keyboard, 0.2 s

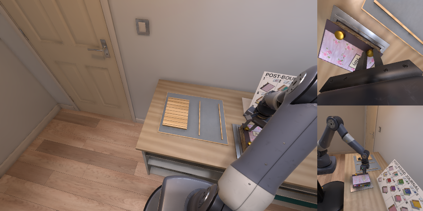R 492 647 377, 1 100 -1, -61 1 79, 21. Base. Camera 731, 0 77 64, 100 0 0

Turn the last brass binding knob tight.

> e17 x21
